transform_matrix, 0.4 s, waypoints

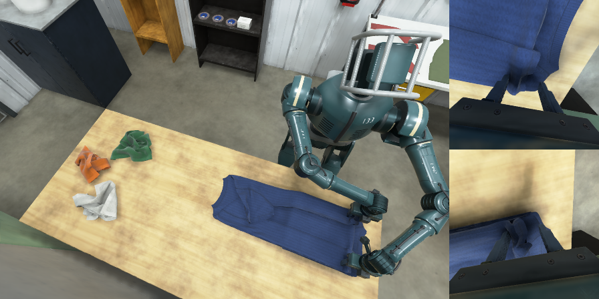R 367 218 861, 1 11 -99, 0 99 11, 60. L 586 214 861, 7 -1 -100, 1 100 -1, 60. Base. Camera 761 -262 1936, -43 -18 -88, -34 94 -3
right matrix: -1.000 0.000 0.010 0.367 0.001 0.994 0.110 0.218 -0.010 0.110 -0.994 0.861; gripper: 0.060
left matrix: -0.997 0.014 0.073 0.586 0.013 1.000 -0.006 0.214 -0.073 -0.005 -0.997 0.861; gripper: 0.060
base: 0.000 0.000 0.000

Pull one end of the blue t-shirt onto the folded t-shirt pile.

right matrix: -1.000 0.000 0.013 0.367 0.002 0.992 0.129 0.222 -0.013 0.129 -0.992 0.861; gripper: 0.062
left matrix: -0.997 0.014 0.074 0.586 0.014 1.000 -0.005 0.218 -0.074 -0.004 -0.997 0.861; gripper: 0.062
